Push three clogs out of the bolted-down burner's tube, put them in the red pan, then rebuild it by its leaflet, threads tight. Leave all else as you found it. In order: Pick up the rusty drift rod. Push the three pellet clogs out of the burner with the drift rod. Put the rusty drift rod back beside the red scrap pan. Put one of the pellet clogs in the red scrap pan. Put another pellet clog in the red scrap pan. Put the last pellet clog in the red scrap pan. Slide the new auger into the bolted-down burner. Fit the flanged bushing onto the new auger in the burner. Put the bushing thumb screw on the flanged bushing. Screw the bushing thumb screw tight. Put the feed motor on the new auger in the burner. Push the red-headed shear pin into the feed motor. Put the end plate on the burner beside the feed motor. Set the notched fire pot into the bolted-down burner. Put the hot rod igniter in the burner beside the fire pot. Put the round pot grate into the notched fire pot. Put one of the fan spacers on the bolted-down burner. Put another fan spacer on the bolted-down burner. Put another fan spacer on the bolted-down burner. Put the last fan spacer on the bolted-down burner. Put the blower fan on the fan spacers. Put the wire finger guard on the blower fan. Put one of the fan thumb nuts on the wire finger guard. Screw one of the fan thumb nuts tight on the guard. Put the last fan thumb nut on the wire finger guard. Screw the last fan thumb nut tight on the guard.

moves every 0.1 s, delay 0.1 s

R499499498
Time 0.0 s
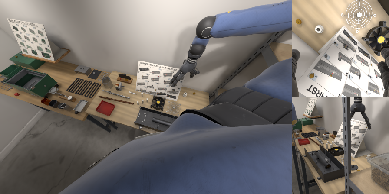C559 R572646375500600500409500459152t500408677i515590678m485590678e665523337 E475559

R499498499
hold
R499499499
hold
R499499498
R499499498500500501500
hold
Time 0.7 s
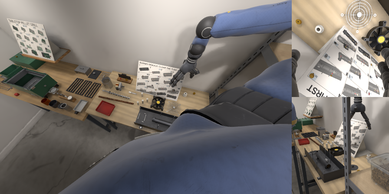C559 R572646375500600500409500459152t500408677i515590678m485590678e665523336 E475559

R499500498500501501500e505509495
R499500497500501501500e504508495
R499501497e508511493
R498501497500500502500e506513493
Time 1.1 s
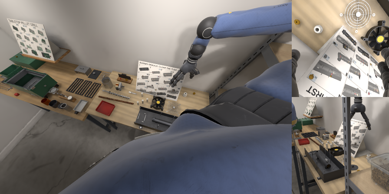C559 R571646375498600500409498460152t500408677i515590678m485590678e666525335 E475559

hold
R498500498500500502500
R498501497500501502500
R497502497499501502500e506514494
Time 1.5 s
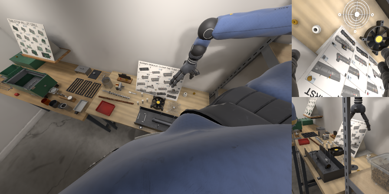C559 R571647374495600499409495460152t500408677i515590678m485590678e669530332 E475559

R497502497499500502500e504509495
R496502497500500502500e506514493
R495502496500500503500e509519490
R495502496499500503500e509520491
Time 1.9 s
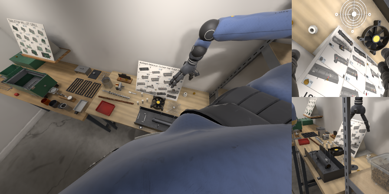C559 R570648373492600499409492460152t500408677i515590678m485590678e670531331 E475559

R494502497500500503500e507519492
R494503497500500503500
R492503497499500503500
R491504496499500503500e505520495
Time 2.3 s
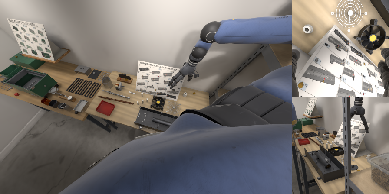C559 R568650372488599498409488460152t500408677i515590678m485590678e672536329 E475559

R491504496499500503500e504522495
R489504497500500504500e506525492
R488503497500500504500e504523494
R485504497499499505500e503524495
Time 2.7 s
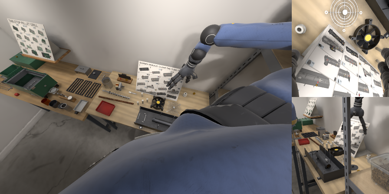C559 R565652371482598497410482460152t500408677i515590678m485590678e674546326 E475559

R485504497499499504500e503518496
R484504497499499504500e502517497
R482504496499498505500
R482503496499498505500e499512500
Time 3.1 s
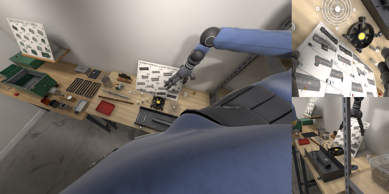C559 R559653370475597495412475459152t500408677i515590678m485590678e674555325 E475559

R481503497500498505500e498511501
R498501499500500500500
hold
hold
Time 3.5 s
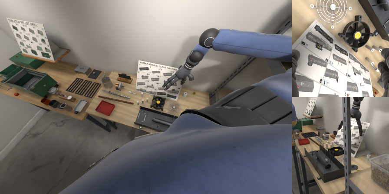C559 R557654369474596494413474458152t500408677i515590678m485590678e674556325 E475559

hold
R498498499
hold
hold
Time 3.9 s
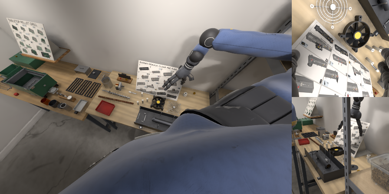C559 R557654369474596495413474458152t500408677i515590678m485590678e674555325 E475559

hold
hold
R497500499500499500500
hold
R496500499
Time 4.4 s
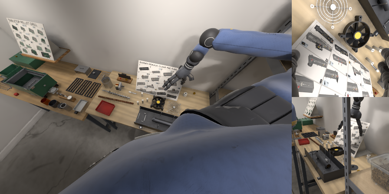C559 R557654370474596494413474458152t500408677i515590678m485590678e674557325 E475559

R496501499500499501500e500498500
R498500500500500500500
hold
R496503500
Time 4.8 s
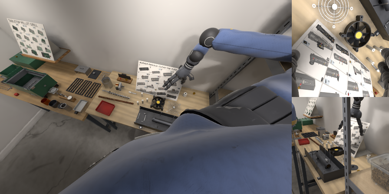C559 R558653370475597496413476457152t500408677i515590678m485590678e674558326 E475559

hold
hold
R499498499 E499499
E485490
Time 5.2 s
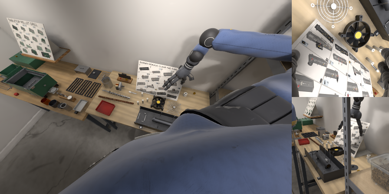C559 R558654370474596495413474458152t500408677i515590678m485590678e674554325 E475559

E458472
E423449
E393428
E373414
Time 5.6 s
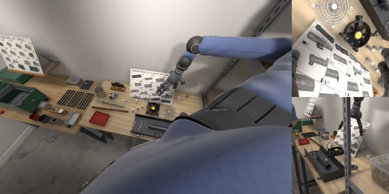C552 R530656377475596490423474441152t500408677i515590678m485590678e652556356 E464551

E369411
E381419
E407438
E443462
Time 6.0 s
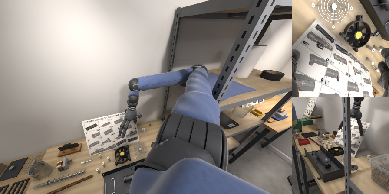C531 R451664367484596478464474410152t500408677i515590678m485590678e567564412 E433530

hold
hold
hold
hold
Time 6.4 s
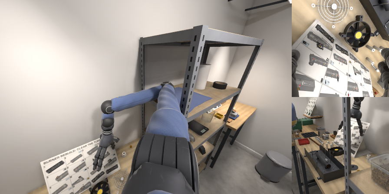C525 R431666358487596476477474406152t500408677i515590678m485590678e540567419 E425525

hold
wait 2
R499494498e500498500
R499486498e500490500
R499479498e499475500
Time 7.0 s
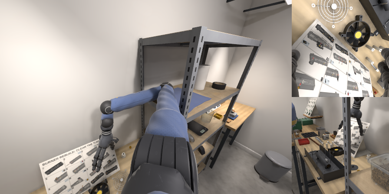C525 R431666358487596476477474406152t500408677i515590678m485590678e540567419 E425525

R499475497e499471500
R499476497e499476500
R499482497e500484499
R498491498e501492500
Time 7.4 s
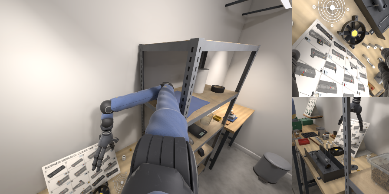C525 R431666358487596476478474406152t500408677i515590678m485590678e540568419 E425525

Re500496500
R499500498e500498500
Re499497500
hold
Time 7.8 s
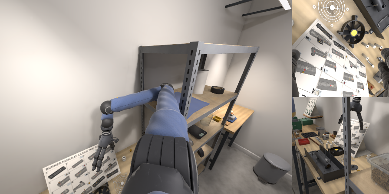C525 R431667358487596476477474406152t500408677i515590678m485590678e540569419 E425525

hold
B502504500
B508511500
B514520500
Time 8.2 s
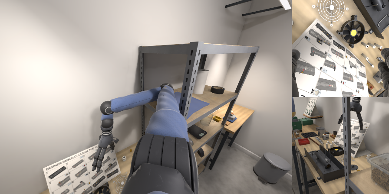C526 R430667358487596476478474406152t500408677i515590678m485590678e538569418 E425525

B520529500
Re499492501 B526537501
R494499495e498492501 B530543501
Re499492500 B534549501
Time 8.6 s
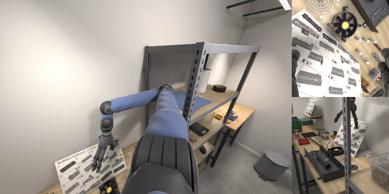C525 R431666357487596476478474406152t500408677i515590678m485590678e539570418 E425525

B536553501
B538555501
B539556501
B538555501
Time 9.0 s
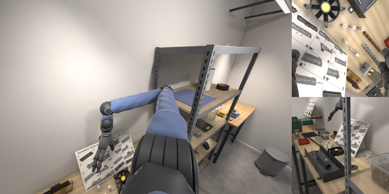C525 R431668358487596476478474406152t500408677i515590678m485590678e539572419 E425525

B535552501
R501498499 B532547501
B528541500
B523534500
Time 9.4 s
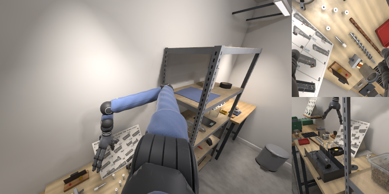C525 R431667359488596477477474406152t500408677i515590678m485590678e541567420 E425525

B518525501
R502499500 B512516501
B505507499
B501503495
